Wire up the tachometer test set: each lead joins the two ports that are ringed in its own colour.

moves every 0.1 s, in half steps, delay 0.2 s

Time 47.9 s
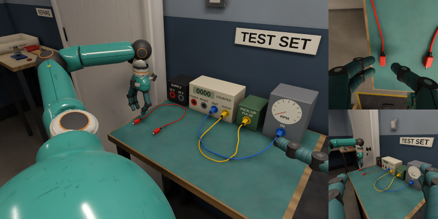C531 R562557318478506597597498522126t500425646i512574647m488574647e574614218 L469611441486599497574508433028t500523646i512477646m488478646e405558425

hold
hold
L501508497
L500516496500498500500
L499528494500496500500
L499538494
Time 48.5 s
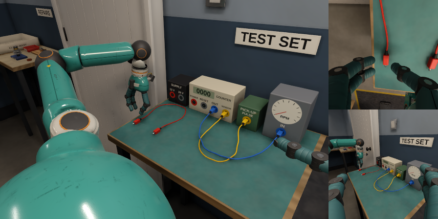C531 R562557318478506597597498522126t500425646i512574647m488574647e574614218 L468613441485599496575508434028t500523646i512477646m488478646e405558425

L500540496500498500500
L499534498t500495499i500504500m500503500
L499522498t500494499i500505500m500504500
L500514500t500494500i500505500
L500506500t500496500i500505500m500504500
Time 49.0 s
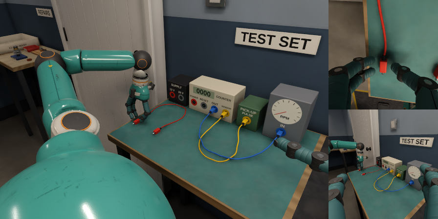C531 R562557318478506597597498522126t500425646i512574647m488574647e574614218 L468622440485599496576509436022t500519645i512480647m488480646e405558425

Lt500496500i500505500m500504500
Lt500496500i500505500
Lt500496500i500505500m500504500
Lt500496501i500505500m500504501
Lt500501500i500501499m500499500
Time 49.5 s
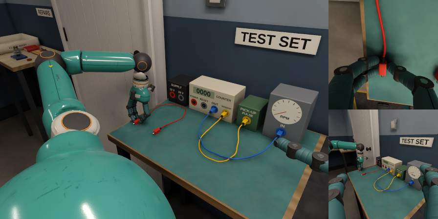C531 R562557318478506597597498522126t500425646i512574647m488574647e574614218 L468622440486599496576508436012t500514645i512486647m488485646e405558425

Lt500493497i500506497m500504498
Lt500486493i500512495m500510495
L498504501t500481491i500515494m500515494
L498492501500502500500i500515494
L498478501500506500500m500513495
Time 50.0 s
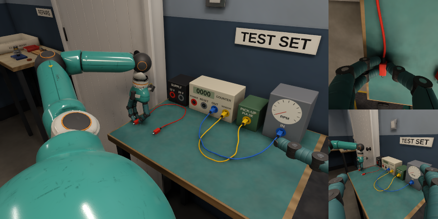C531 R562557318478506597597498522126t500425646i512574647m488574647e574614218 L468622440486599496576508436007t500512644i512488646m488487646e405558425

L501454502499514498500t500486493i500512495m500511496
L504438503501522497500t500489495i500510496m500509497
L506440506503534494500t500487494i500512495m500510496
L510454510509544491500t500485493i500513495m500512496
L515470515513554490500t500488495i500510496m500509497
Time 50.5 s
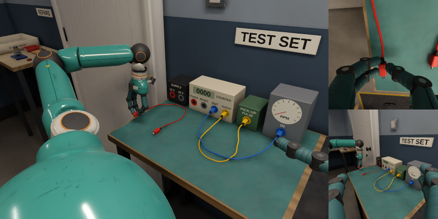C531 R562557318478506597597498522126t500425646i512574647m488574647e574614218 L469610441489599500561507421007t500512644i512488646m488487646e403557424

L517478518516562489500e487504493
L518482520519564489500
L520484519523564492500
L519486517524564498500
L520486519523564501500
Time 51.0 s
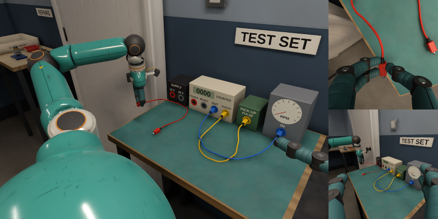C531 R562556318478506597597498522126t500425646i512574647m488574647e574614218 L473604446503598519516518403007t500512644i512488646m488487646e400557421

L519490522519564505500
L519494522517566509500
L522496522513566516500
L522498522511566519500
L523500524509566520500
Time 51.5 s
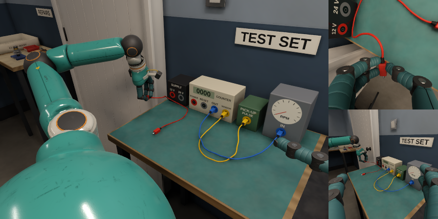C531 R562556318478506597597498522126t500425646i512574647m488574647e574614218 L479602452512594531457533416007t500512644i512488646m488487646e399557421

L523502524509566520500
L520502523507566521500
L520502523505566522500
L520502523500566521500
L523504524493564520500
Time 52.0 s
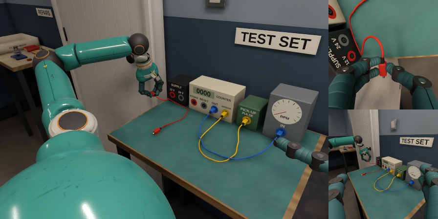C531 R562557318478506597597498522126t500425646i512574647m488574647e574614218 L485602458514594530412525460007t500512644i512488646m488487646e405557425

L521506525489564518500
L521508525488566516500t500487494i500511496m500510496
L519506526487566514500t500488495i500510496m500509497
L521506525488566511500t500487494i500511496m500510496e546502518
L520514523489566509500e543502515
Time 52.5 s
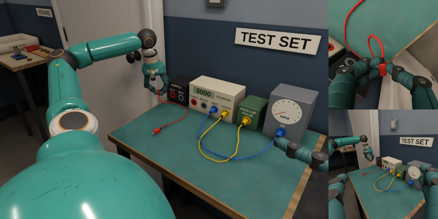C531 R562557318478506597597498522126t500425646i512574647m488574647e574614218 L490604465513598513402510517007t500512644i512488646m488487646e415559430

L520520523491562505500t500488495i500510496m500509496e539504513
L519534522497556502500
L518540520502548499500
L511536515503534498500
L508524510503520498500
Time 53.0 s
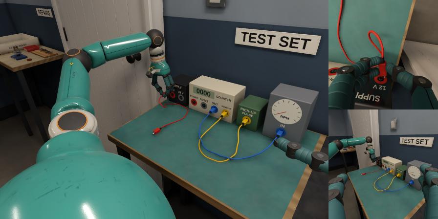C531 R562557318478506597597498522126t500425646i512574647m488574647e574614218 L496611471513599501426509567007t500512644i512488646m488487646e424560433

L505512504502510499500
hold
hold
hold
L503498505498498501500t500482491i500515494m500514495
L509498511496498505500t500480489i500517492m500515493
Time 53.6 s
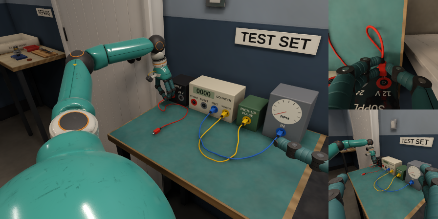C531 R562557318478506597597498522126t500425646i512574647m488574647e574614218 L497614472514599501431509572007t500512645i512488646m488487646e425561433

L512500514497498504500t500479489i500518492m500516493
L512500514
L513500516
L513500516
L515500519t500478488i500519491m500518492
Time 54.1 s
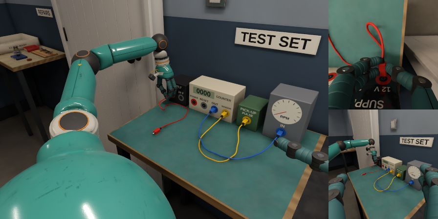C531 R562556318478506597597498522126t500425646i512574647m488574647e574614218 L499614475511599499430509571006t500511644i512488646m488487646e431562435

L517500523t500475486i500521490m500520491
L516500521t500473483i500524488m500523489
L514498517t500472482i500525487m500524488
L509498511
L503498505
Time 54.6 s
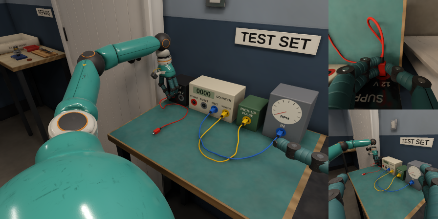C531 R561556318478506597597497523126t500425646i512574647m488574647e574614218 L501614476510599498430509571006t500510644i512488646m488487646e435563435

L500498500
L499498498
L499498498
hold
hold
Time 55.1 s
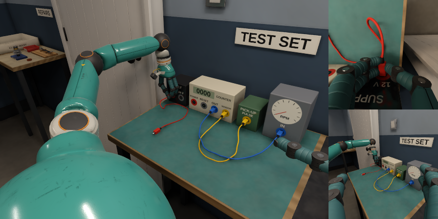C531 R562557318478506597597498522126t500425646i512574647m488574647e574614218 L501614476512599499430509571006t500510644i512489646m488487646e432562435

L500498500t500475485i500522489m500521490
L501498502t500489494i500509495m500510495
L500498500t500506500i500495499m500496499
L500496500t500512502i500490501m500492501
L499486498500496500500t500513502i500489501m500491501
L497476495498488501500i500491501
L489464485500476500500t500503500i500497500m500497500
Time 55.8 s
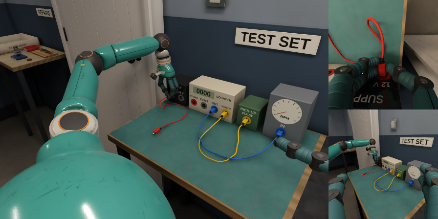C531 R562557318478506597597498522126t500425646i512574647m488574647e574614218 L500612476512599500429509570023t500520645i512481646m488480646e432562435

L484458472502464499500
L484464463507448496500m500501500
L488480463512438493500
L492490461512434489500
L493492458513432486500
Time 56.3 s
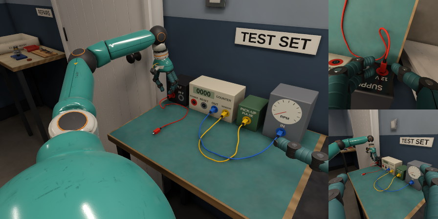C531 R562557318478506597597498522126t500425646i512574647m488574647e574614218 L497604469513599509408508539029t500523645i512477646m488478647e424559433

L493492458512430484500
L494494460510432481500
L492496461506432478500
L491496459501432477500
L491498459494430476500
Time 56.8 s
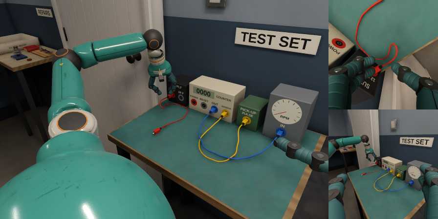C531 R562557318478506597597498522126t500425646i512574647m488574647e574614218 L495602459515595526403520485028t500523645i512477646m488478647e414558429

L494500460489430476500
L494500460487432477500
L491500459486432478500
L491500459486430478500
L492502461485430481500
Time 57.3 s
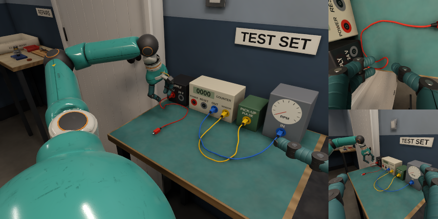C531 R562557318478506597597498522126t500425646i512574647m488574647e574614218 L493602447517594529442533425028t500523645i512477646m488478647e410557427

L493508463482432487500
L496512463478432494500
L497516465477432499500
L495520466476434506500e532496512
L494522464478434510500
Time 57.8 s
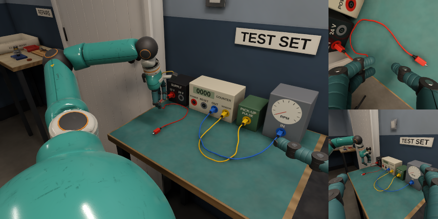C531 R562557318478506597597498522126t500425646i512574647m488574647e574614218 L491604438510597523496523403028t500523645i512477646m488478647e412558428

L495520466482432512500
L493522467483434514500
L495520471485438515500
L496516477491454512500
L498510485496470509500
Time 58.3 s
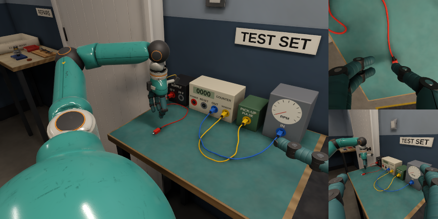C531 R562557318478506597597498522126t500425646i512574647m488574647e574614218 L489610427490599502557508418028t500523645i512477646m488478647e421558431

L500504491498486505500
L501500497498496501500
L500500500
L498500501500500500500
L500502500
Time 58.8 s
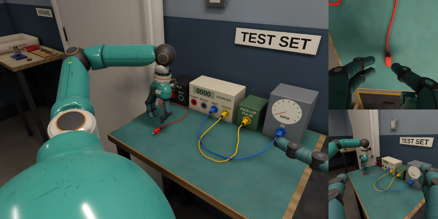C531 R562557318478506597597498522126t500425646i512574647m488574647e574614218 L489611425485599498567509427028t500523645i512477646m488478647e424558432

L501508497500496500500
L500516491500490500500
L498528488500486500500
L497538486500484500500
L497538490500486500500
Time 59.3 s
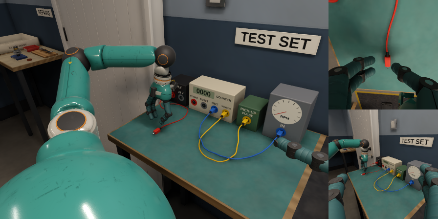C531 R562557318478506597597498522126t500425646i512574647m488574647e574614218 L489614424485599497571509430028t500523645i512477646m488478647e424559432

L500534496t500496500i500504500m500504500
L501524497i500505500m500505500
L500516500t500496500m500505500
Lt500496500i500505500m500505500
Lt500496500i500505500m500505500
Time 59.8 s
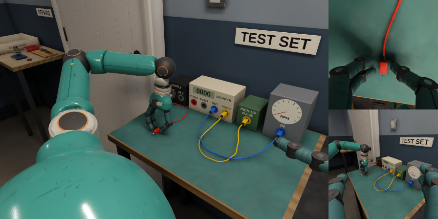C531 R562557318478506597597498522126t500425646i512574647m488574647e574614218 L488622422485599496576509436022t500520645i512481646m488482647e423560433

Li500505500m500505500
Lt500496500i500505500m500505500
Li500505500m500505500
Lt500501501i500505500m500501500
Lt500494498i500505498m500505498
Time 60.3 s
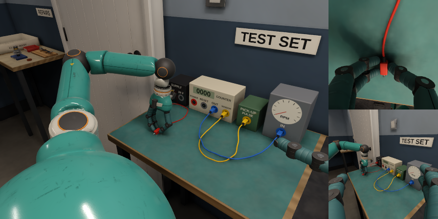C531 R562557318478506597597498522126t500425646i512574647m488574647e574614218 L489622422486599496576508436011t500516645i512487647m488488647e423560433

Lt500487494i500510495m500511495
L498504501t500480491i500514493m500515493
L498492501500502500500
L498478501500506500500m500514494
L501454502499514498500t500484493i500512495m500513495
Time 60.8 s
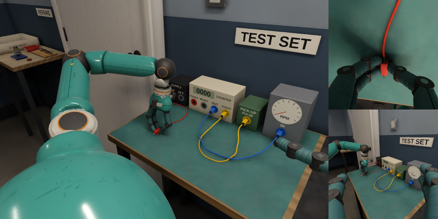C531 R562557318478506597597498522126t500425646i512574647m488574647e574614218 L489622422485599496576509436008t500515644i512489646m488490646e423560433

L504438503500522496500t500488495i500509496m500510496
L507442505502532492500
L510454510507544487500
L514468513510554485500
L518478515515560485500
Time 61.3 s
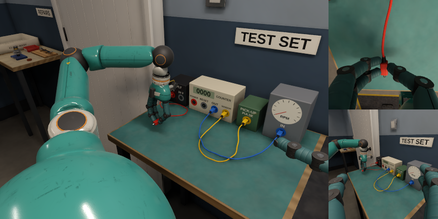C531 R562557318478506597597498522126t500425646i512574647m488574647e574614218 L490610423490600500561506421008t500515645i512489646m488490646e421558431

L520484516519564485500
L520484516522564486500
L519484517524564489500t500487494i500510495
L520486519523564492500t500488495i500510496
L520490519521564497500
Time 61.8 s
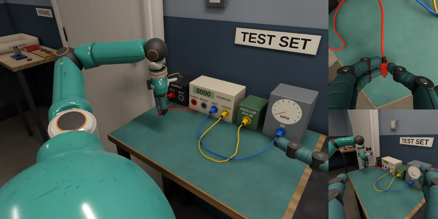C531 R562557318478506597597498522126t500425646i512574647m488574647e574614218 L495603428511598519505518402008t500515645i512489646m488489646e416557430

L522494520521564504500
L522498520518566511500e510496501
L523498521516566516500e516496505
L523498521514566517500e519496505
L523502521514566517500
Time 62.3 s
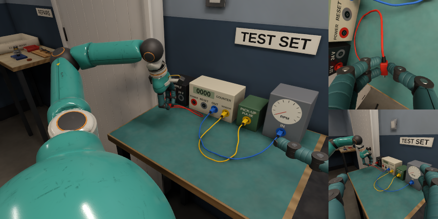C531 R562556318478506597597498522126t500425646i512574647m488574647e574614218 L501602433520594526454532418008t500515645i512489646m488490646e417557430

L523500521514566517500
L523502521511566519500
L523504521506566519500
L523506521502566520500
L524506523497566520500
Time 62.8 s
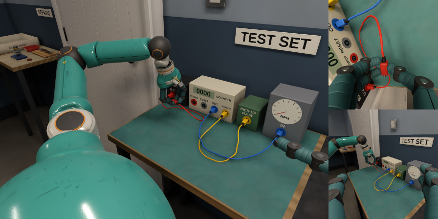C531 R562557318478506597597498522126t500425646i512574647m488574647e574614218 L508602440520595523408527470008t500515645i512489646m488490646e423557432

L524508523496566521500
L523508521494566517500
L523510521493566516500e541504507
L522514522493566513500e540502505
L522520522496564509500
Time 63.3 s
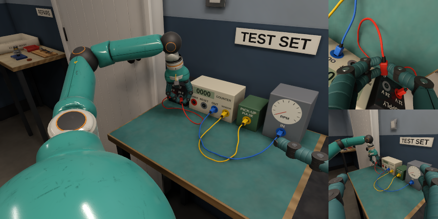C531 R562557318478506597597498522126t500425646i512574647m488574647e574614218 L514604445514599508405512528008t500515645i512489646m488490646e433559434

L519534522499556503500
L518542520502548499500
L512536514503534498500
L509524509503520501500
L503512505503510501500
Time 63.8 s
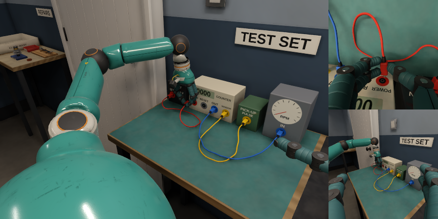C531 R562557318478506597597498522126t500425646i512574647m488574647e574614218 L519613450513599501428509569008t500515645i512489646m488490646e439562435

L501502502
hold
hold
L506498506t500485493i500512495m500512495
L511498515502498499500t500479490i500516493m500516493
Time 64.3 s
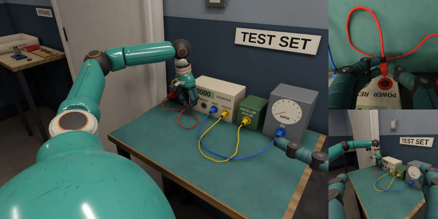C531 R562557318478506597597498522126t500425646i512574647m488574647e574614218 L520614451513599501431508572008t500515645i512489646m488490646e439563436

L513498516t500479489m500517492
L513500516t500479489i500517492
L513500516
L513500516
L514500517t500478489i500518492m500519491
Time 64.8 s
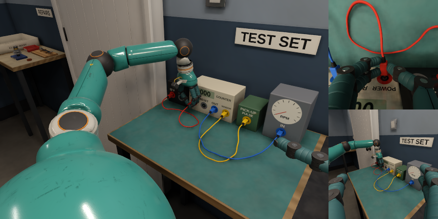C531 R562557318478506597597498522126t500425646i512574647m488574647e574614218 L523614455513599502431508572007t500514644i512489646m488489646e443563436

L516500521t500475486i500521490m500521489
L514500517t500473484i500523488m500524488
L514500517t500471483i500524487m500525487
L509500511
L502500503
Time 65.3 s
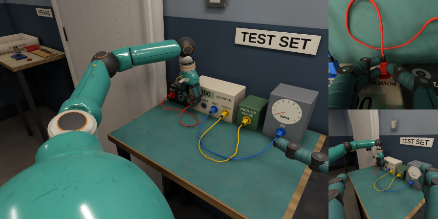C531 R561556318478506597597497522126t500425646i512574647m488574647e574614218 L524614456512599501431508572007t500513644i512489646m488490646e446564436

L500500500
L499500498
L499500498
hold
Lt500473485i500522489m500523488
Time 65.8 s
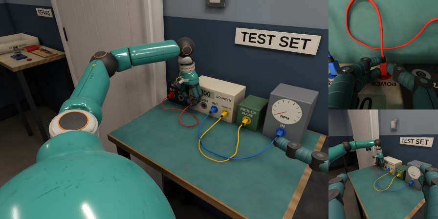C531 R562557318478506597597498522126t500425646i512574647m488574647e574614218 L524614456514599502431508572007t500513644i512489646m488490646e444564436

Lt500479489i500517492m500518491
Lt500480490i500516493m500517492
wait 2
L497498499
hold
Lt500478489i500518492m500519491
Lt500475486i500520490m500521489
Lt500472484i500523489m500524488
Lt500485493i500512495m500512495
L500500500t500501500i500500501m500500501
Lt500502500i500498500m500499500
L497498499t500503500i500497500m500497500
L497494499t500503500i500497499m500496499
L497486499t500507500i500492499m500490499
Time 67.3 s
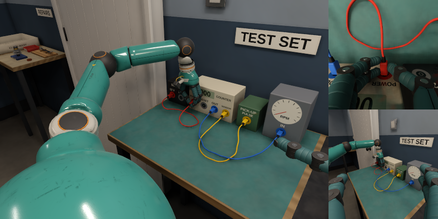C531 R562557318478506597597498522126t500425646i512574647m488574647e574614218 L523614456514599502431508572012t500516644i512487647m488487647e444564436

L492472490504500500500t500505501i500493500e491480496
L480454477506500499500i500494501
L465444458510500497500t500501501m500498501
L451444445515500494500t500501500
L443446435519498494500t500501500i500499500
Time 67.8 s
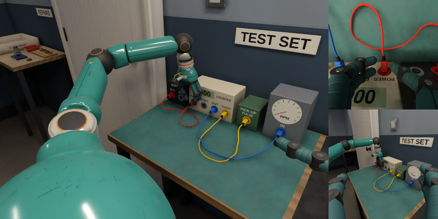C531 R562557318478506597597498522126t500425646i512574647m488574647e574614218 L519605451515599507431505572027t500522645i512479647m488478646e438559435

L442450434519498494500
L452460442518500495500
L466474459511500496500
L483488478
L493494492500500500500
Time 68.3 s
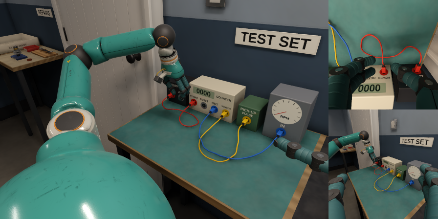C531 R562557318478506597597498522126t500425646i512574647m488574647e574614218 L506593436520595523430497571028t500523645i512478647m488478647e423555431

hold
hold
hold
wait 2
L503502501
hold
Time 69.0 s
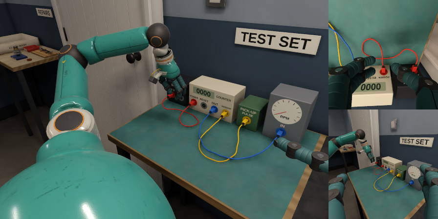C531 R562557318478506597597498522126t500425646i512574647m488574647e574614218 L505592435520595524430497571028t500523645i512478647m488478647e422555431

hold
hold
hold
hold
hold
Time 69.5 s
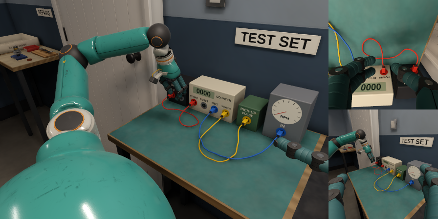C531 R562557318478506597597498522126t500425646i512574647m488574647e574614218 L505593435520595523430497571028t500523645i512478647m488478647e422555431

hold
hold
hold
hold
hold
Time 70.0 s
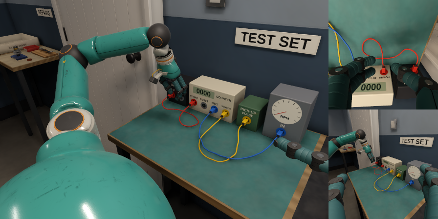C531 R562557318478506597597498522126t500425646i512574647m488574647e574614218 L505593435520595523430497571028t500523645i512478647m488478647e422555431

done
